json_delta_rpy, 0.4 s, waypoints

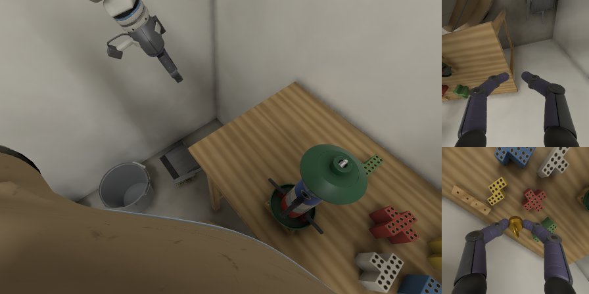R 351 -404 209, 0 -1 -100, -12 99 -1, 20, tips 0 -18 145, 0 18 146. L 424 300 232, 26 -21 -94, 64 77 0, 21, tips 0 19 146, 0 -19 146. Base. Head 23 60. Camera 79 26 591, 46 20 -87, 39 -92 0

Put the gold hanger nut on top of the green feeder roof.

{"right": {"position": {"x": -0.1, "y": 58.4, "z": 35.1}, "rotation": {"roll": 0.0, "pitch": 0.7, "yaw": 55.4}, "grip": 0.04, "thumb": {"thumb_x": 0.0, "thumb_y": 15.8, "thumb_z": -6.7}, "index": {"index_x": 0.0, "index_y": -23.3, "index_z": -9.7}}, "left": {"position": {"x": 0.6, "y": -0.6, "z": 0.1}, "rotation": {"roll": -0.2, "pitch": 0.3, "yaw": 0.4}, "thumb": {"thumb_x": 0.0, "thumb_y": -0.4, "thumb_z": 0.0}, "index": {"index_x": 0.0, "index_y": -0.6, "index_z": 0.0}}, "head": {"pan": -0.3, "tilt": -0.5}}
